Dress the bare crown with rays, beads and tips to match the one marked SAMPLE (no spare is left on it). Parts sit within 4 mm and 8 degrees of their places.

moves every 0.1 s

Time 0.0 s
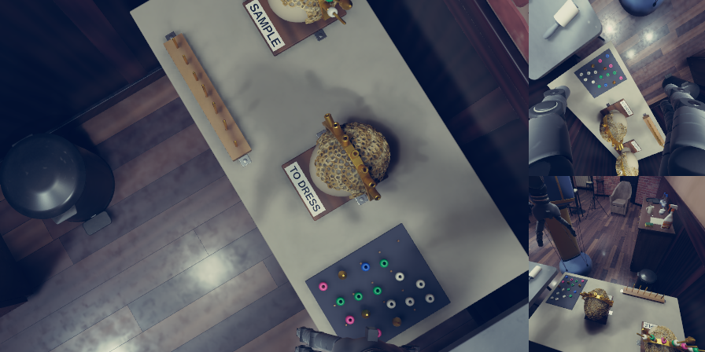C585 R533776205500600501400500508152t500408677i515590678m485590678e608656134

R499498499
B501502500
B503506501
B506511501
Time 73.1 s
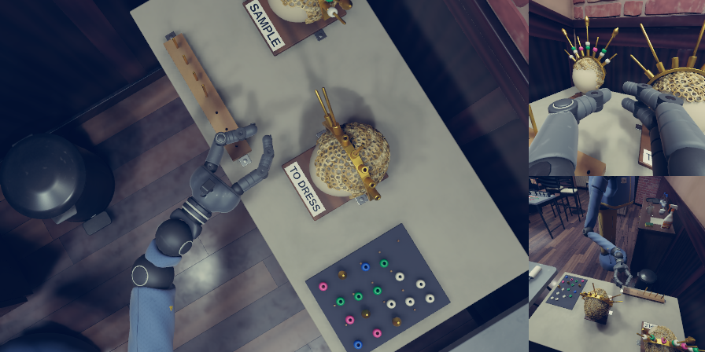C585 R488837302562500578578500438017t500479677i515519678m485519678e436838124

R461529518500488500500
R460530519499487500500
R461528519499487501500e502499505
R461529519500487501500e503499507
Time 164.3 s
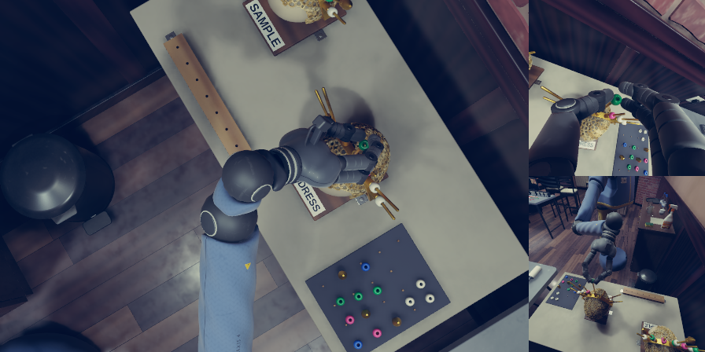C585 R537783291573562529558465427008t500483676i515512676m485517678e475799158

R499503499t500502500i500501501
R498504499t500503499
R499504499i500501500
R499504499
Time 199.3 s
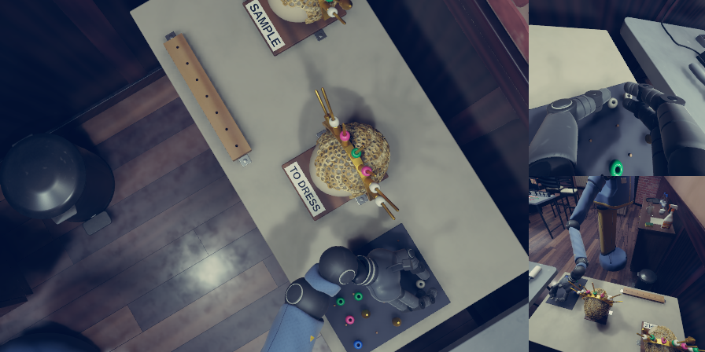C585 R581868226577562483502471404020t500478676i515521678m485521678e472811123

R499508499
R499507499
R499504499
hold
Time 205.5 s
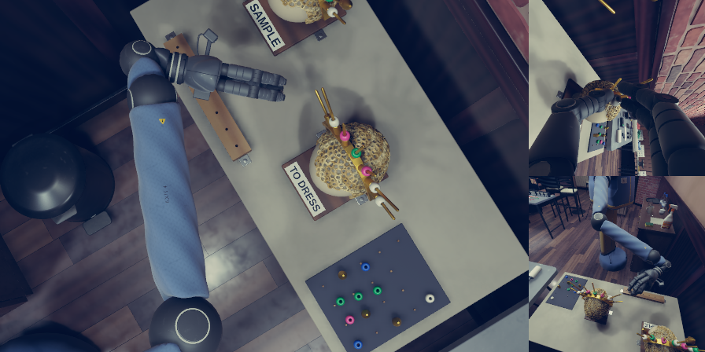C585 R499818323597519484515405474008t500483676i515511676m485517678e461772210

R530491509
R531491509
R526492508
R520493506
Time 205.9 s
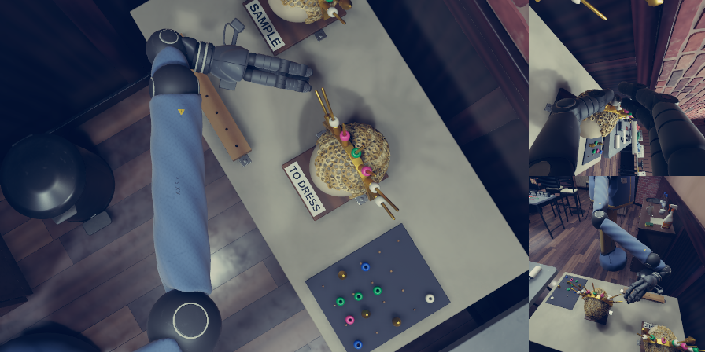C585 R513816328597519484515404474008t500483676i515511676m485517678e461767213

R511496502
R506498498
R503501495
R502501495
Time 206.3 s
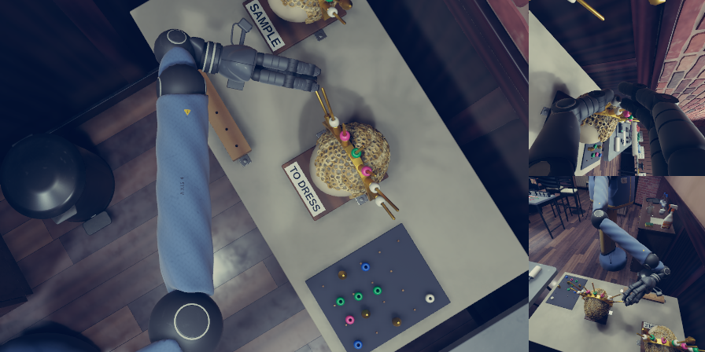C585 R516816327597519484515405474008t500483676i515511676m485517678e462767212

R501502495
R501501495
R502501495
R502500495
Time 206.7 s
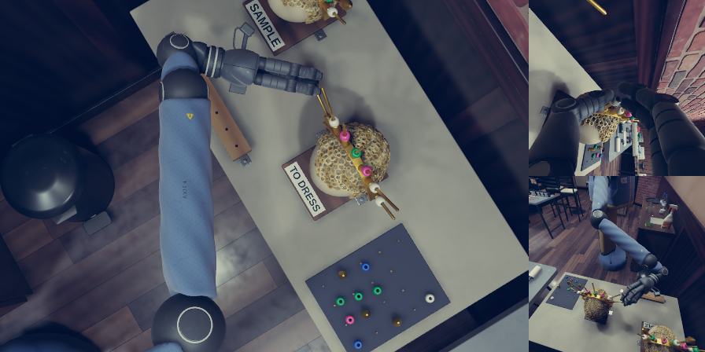C585 R517817326597519484515405474008t500483676i515511676m485517678e463767211

R501500496
hold
hold
hold
R502503492
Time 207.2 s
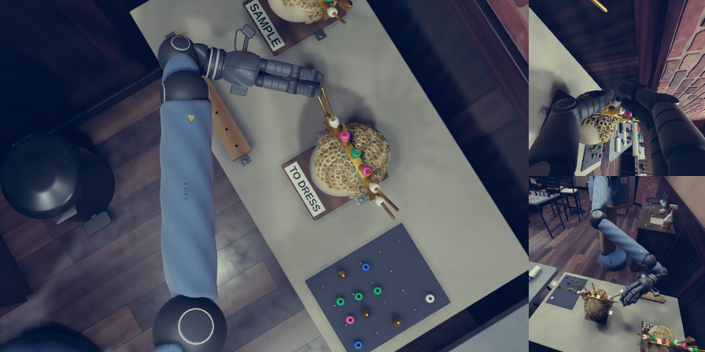C585 R517818325597519484515405474008t500483676i515511676m485517678e464767210

R506509486
R510513481
R509513482
R508511484
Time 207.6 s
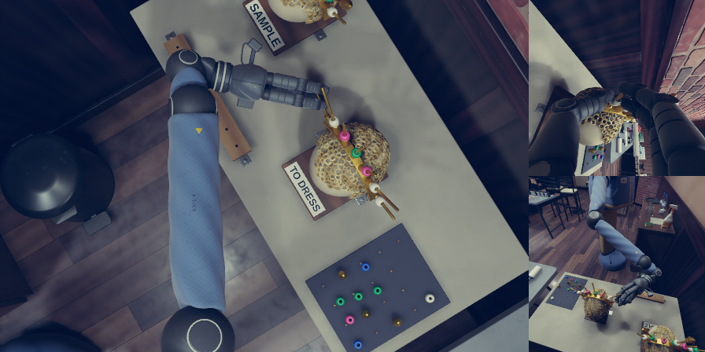C585 R521823319597519485515405474008t500483676i515511676m485517678e467770205

R505508488
R502502493t500506498m500491497
R500499497
hold
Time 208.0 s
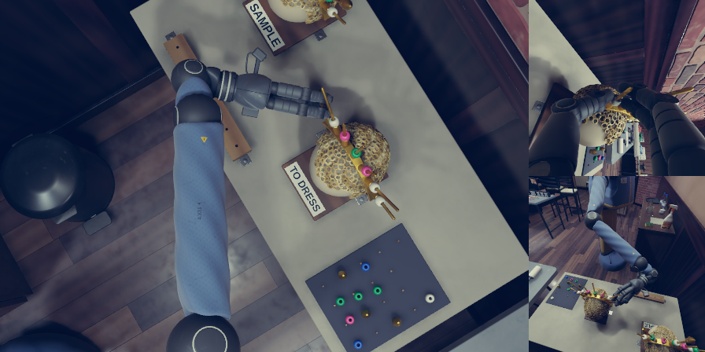C585 R522826316597519485515405474008t500483676i515511676m485517678e469771203

hold
Rt500504499m500494498
Rt500501499m500498499
Rt500499500i500501500m500501500
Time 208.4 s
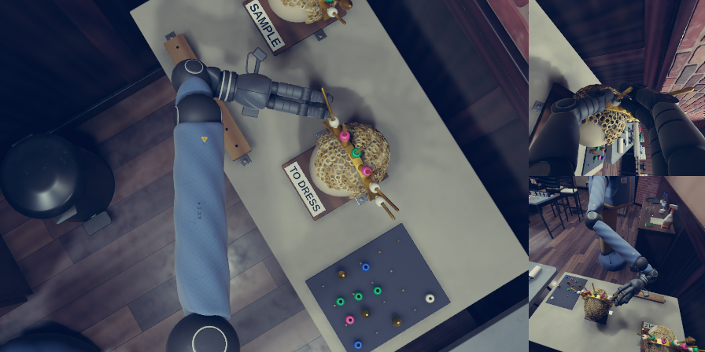C585 R522826316597519484515405474008t500483677i515511676m485517678e469771203

Rt500498500i500503500m500502500
Rt500497500i500504500m500503500
Rt500496500i500505500m500504500
Rt500495500i500507501m500504500
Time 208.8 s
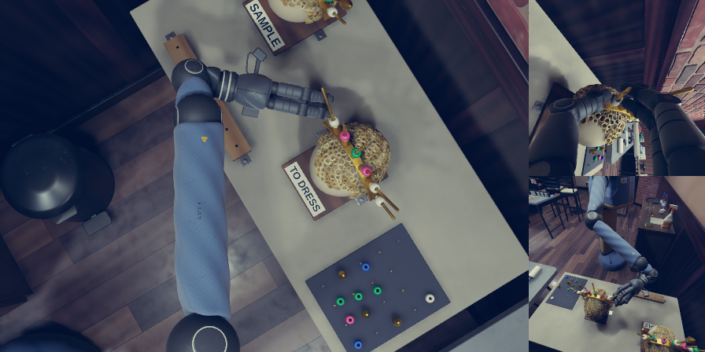C585 R522826316597519484515405474014t500480677i515514676m485519678e469771203

Rt500497500i500507502
hold
Ri500503501
Ri500502500
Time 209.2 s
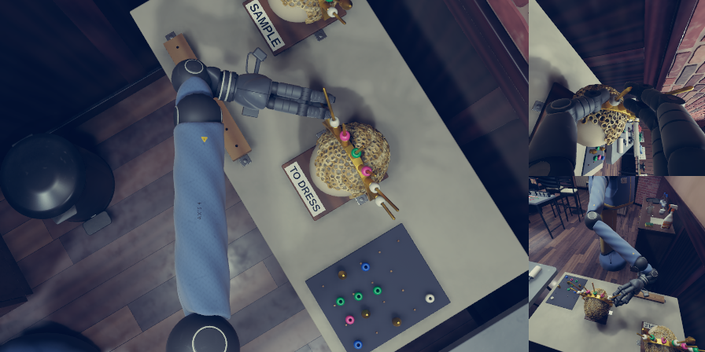C585 R522826316597519484515405474023t500476677i515521678m485522678e469771203

hold
Ri500501500
hold
hold
R488491496t500502500i500499500m500498500
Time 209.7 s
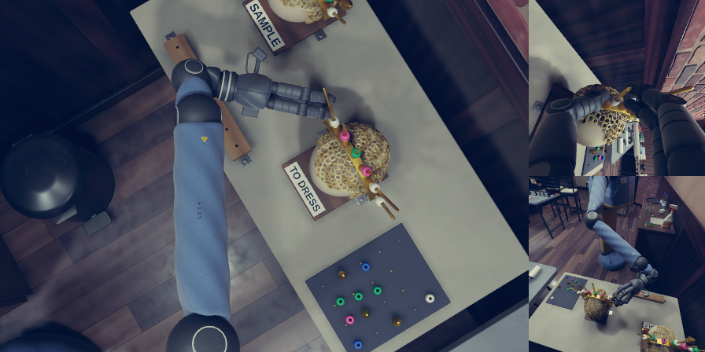C585 R522826316597519484515405474023t500476677i515522678m485523678e469771203

R476484494t500505498i500497499m500496498
R468480492t500502500i500499500m500498500
R467479488501500501500t500499500e502508493
R473484478505500504500t500498501m500501501
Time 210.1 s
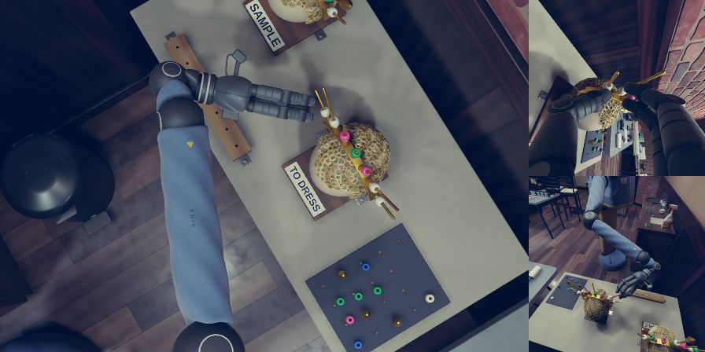C585 R511819313597520485516405474019t500479676i515521678m485520678e471771199

R482490466509500507500
R493495460511499509500
R498498461511499509500
R500500464511499509500
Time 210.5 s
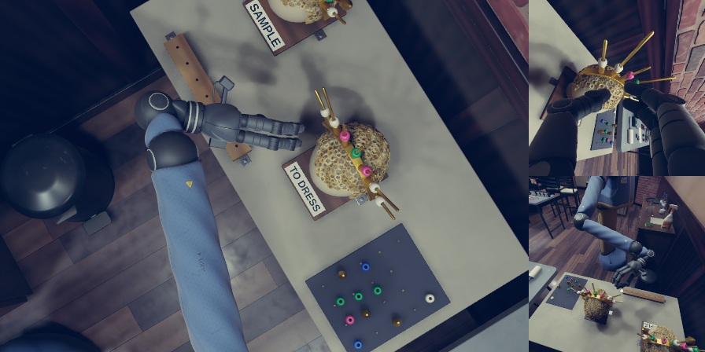C585 R506818299594534492528412461020t500478677i515521678m485521678e480777180

R500501467510500508500
R500501467509500508500
R500500468509499507500
R500500469509499507500
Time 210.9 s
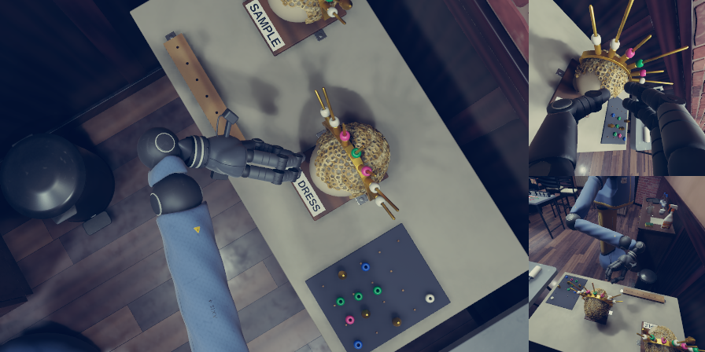C585 R506819288589545498539422451020t500478677i515521678m485521678e486781162

R501500471509500507500
R500501472508500507500
R500501472508499506500
R500500471508499506500
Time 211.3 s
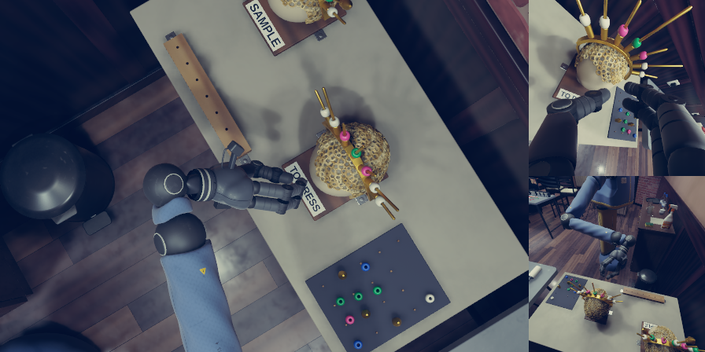C585 R506820275583556507548435441020t500478677i515521678m485521678e488786145

R500500471508499506500
R499501471509499507500
R499501470509500507500
R500501469509500507500
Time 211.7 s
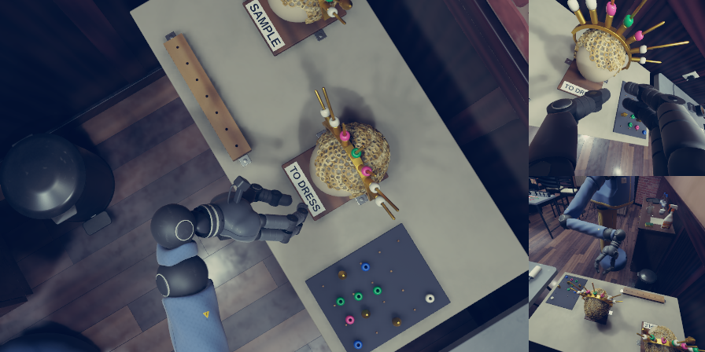C585 R506821263576563516556449435020t500478677i515521678m485521678e485795127

R500501469509499507500
R500502472508499506500e473533463
R500501475507500505500e473529471
R499501478507500504500e467532476
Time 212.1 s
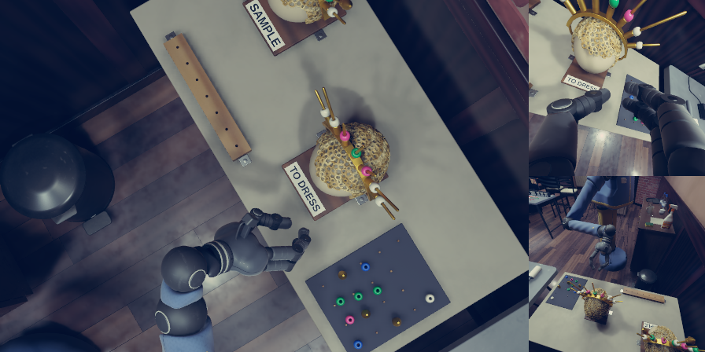C585 R507822252569568525562464430020t500478677i515521678m485521678e473809111

R499502478507500504500
R499502479506500504500
R499501481505500503500
R499503482505500503500
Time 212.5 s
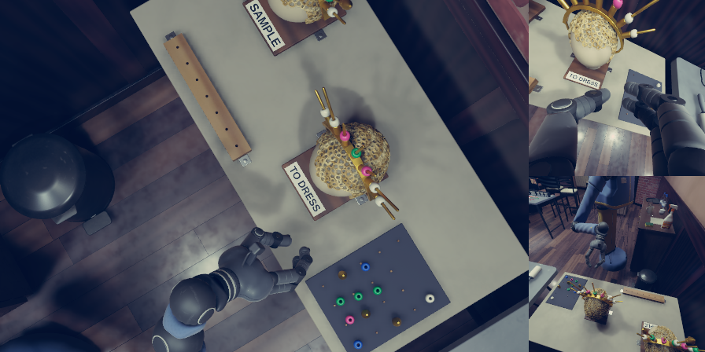C585 R507823243563570532565475428020t500478677i515521678m485521678e452826104

R500502483505500502500
R500503482505501503500
R500502482505501503500
R500506479506502502500
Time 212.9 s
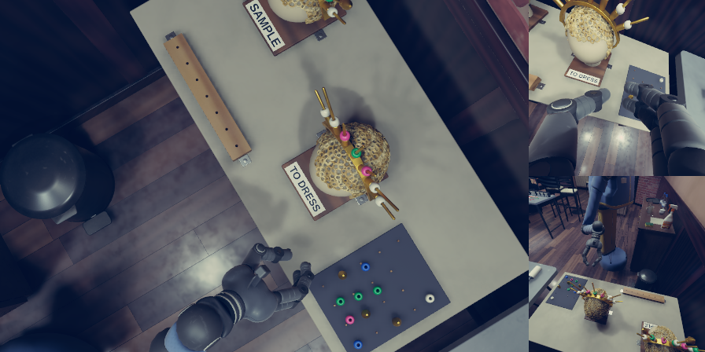C585 R507825236560571537566483427020t500478677i515521678m485521678e426842108

R501509476506503500500
R503511473506504499500
R504511473506505499500e440516512
R507520470505509496500e461508491
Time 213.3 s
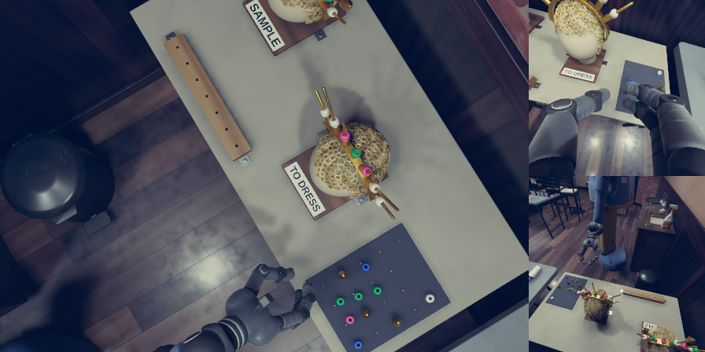C585 R508828227561568541563490423020t500478677i515521678m485521678e397852114

R512528467504513492500e491499463
R520533470501515491500e517493460
R526532479498515492500e520495490
R531530490494515494500e523497520
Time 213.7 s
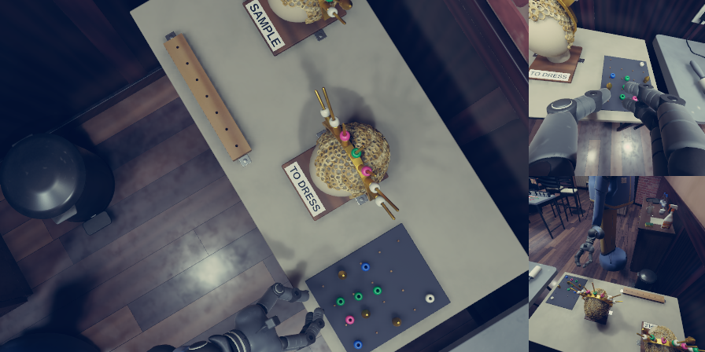C585 R517842214574560530546488412020t500478677i515521678m485521678e396851105

R536530500490514497500e536495539
R539530506488513499500e543492547
R534531507489510500500e533493543
R524530506492507500500e520495531
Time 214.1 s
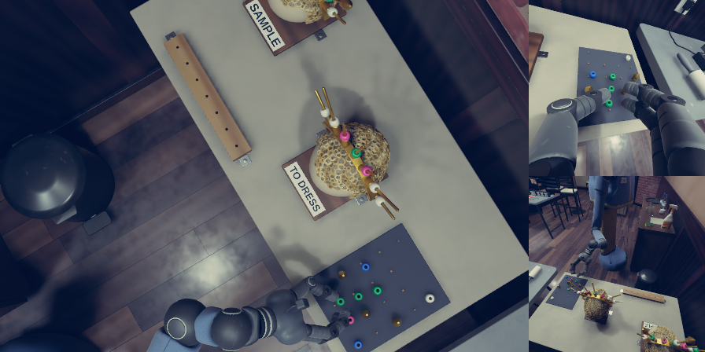C585 R532856215579561509530474408020t500478677i515521678m485521678e408849119

R512525503495504500500e508498516
R503517501e501499506
R499507500
hold
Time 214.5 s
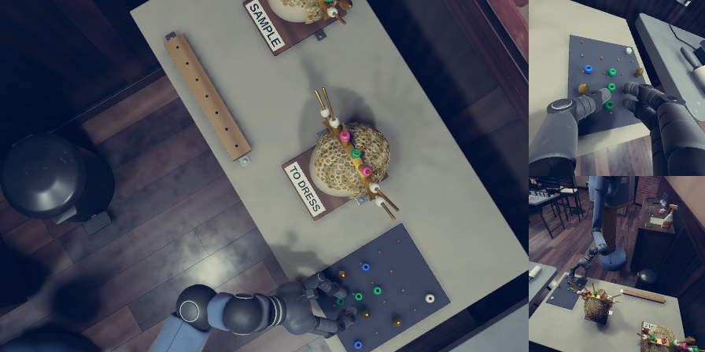C585 R535864215579561503527470408020t500478677i515521678m485521678e409849123

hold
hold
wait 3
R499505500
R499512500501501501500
